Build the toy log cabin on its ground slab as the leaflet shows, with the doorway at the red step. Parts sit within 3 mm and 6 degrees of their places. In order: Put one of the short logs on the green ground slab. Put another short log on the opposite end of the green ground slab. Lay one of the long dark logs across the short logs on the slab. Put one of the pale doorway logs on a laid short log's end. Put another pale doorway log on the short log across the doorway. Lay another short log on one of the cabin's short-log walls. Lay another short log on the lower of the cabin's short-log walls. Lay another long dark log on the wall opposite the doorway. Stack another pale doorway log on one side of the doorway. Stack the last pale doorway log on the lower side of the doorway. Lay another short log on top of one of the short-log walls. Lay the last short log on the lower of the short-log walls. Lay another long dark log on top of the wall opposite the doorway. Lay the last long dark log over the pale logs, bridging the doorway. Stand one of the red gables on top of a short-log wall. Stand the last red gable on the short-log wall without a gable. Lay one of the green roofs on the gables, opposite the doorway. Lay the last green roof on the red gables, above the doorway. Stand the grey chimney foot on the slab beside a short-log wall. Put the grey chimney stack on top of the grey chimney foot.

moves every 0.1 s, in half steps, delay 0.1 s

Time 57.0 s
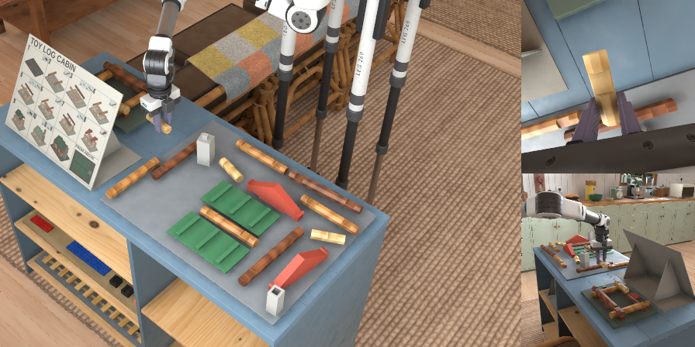C544 R442821626500600500570500571025e464735710

R416494583500496502500
R413496580500496502500
R412498576500496500500
R408500573500496500500
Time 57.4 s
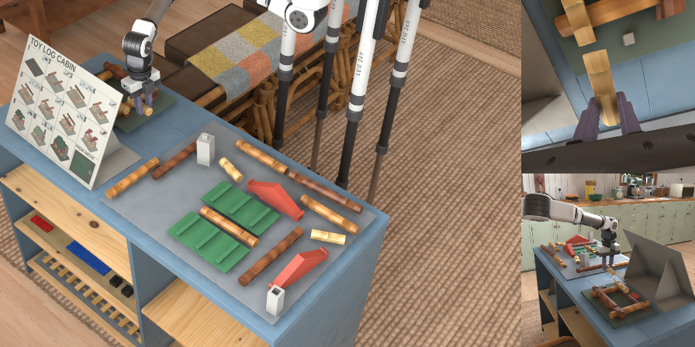C544 R425819644500600499568500573025e467736721

R406500571500496500500
R404500571502496502500
R405500569502496502500
R403502568500496502500
